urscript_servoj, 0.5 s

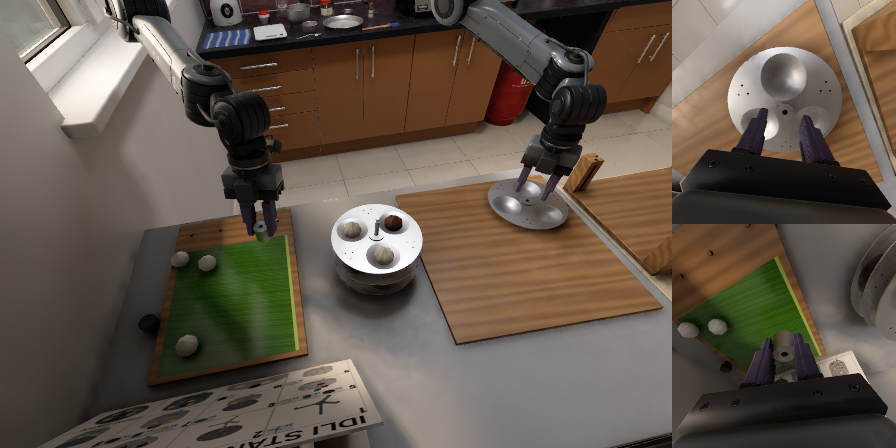R joints -20 26 -22 111 -14 -72 63, 314 -228 133, 23 -8 -97, 31 95 0, 28. L joints -16 3 26 89 -37 -73 -35, 284 391 62, 0 0 -100, 72 70 0, 45. Torso joints 719. Base. Camera 755 -148 587, -67 10 -74, 20 98 -5
servoj([-0.3483, 0.4600, -0.3812, 1.9317, -0.2365, -1.2483, 1.0989]) # right
rq_move(178) # right
servoj([-0.2789, 0.0596, 0.4532, 1.5585, -0.6373, -1.2747, -0.6108]) # left
rq_move(132) # left
set_torso([0.719])
set_base([0.000, 0.000, 0.0000])

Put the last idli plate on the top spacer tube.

servoj([-0.1149, 0.3331, -0.5937, 1.8829, -0.4613, -1.3534, 0.9103]) # right
rq_move(211) # right
servoj([-0.2781, 0.0580, 0.4546, 1.5595, -0.6388, -1.2762, -0.6108]) # left
set_base([0.000, 0.000, 0.0002])
